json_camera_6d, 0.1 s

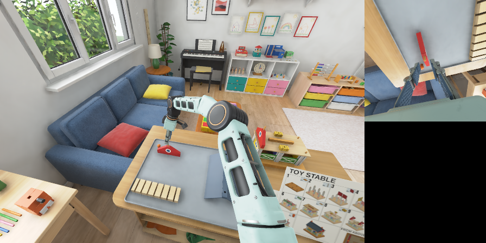R -89 109 910, -20 73 65, -22 61 -76, 34. Base. Camera 810, 0 -77 -63
{"arm": {"position": [-0.089, 0.109, 0.910], "rotation": [0.954, 0.297, -0.043, -0.225, 0.611, -0.759], "gripper": 0.034}, "base": [0.000, 0.000, 0.000]}

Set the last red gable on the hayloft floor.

{"arm": {"position": [-0.088, 0.111, 0.911], "rotation": [0.953, 0.300, -0.043, -0.227, 0.613, -0.757], "gripper": 0.034}, "base": [0.000, 0.000, 0.000]}
